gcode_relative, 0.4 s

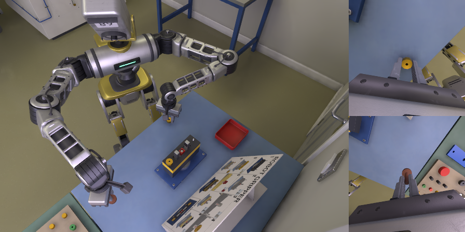R 588 -244 193, 0 0 -100, 90 -44 0, 11. L 289 112 21, 0 0 -100, -74 -68 0, 26. Base. Camera 887 -154 965, -52 26 -81, 44 90 0

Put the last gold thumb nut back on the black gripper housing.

T1 G91 G1 X0.0 Y0.0 Z0.0 A0.0 B0.0 C0.0 S6.1
T2 G91 G1 X0.1 Y0.0 Z36.7 A0.0 B0.1 C8.5 S13.9
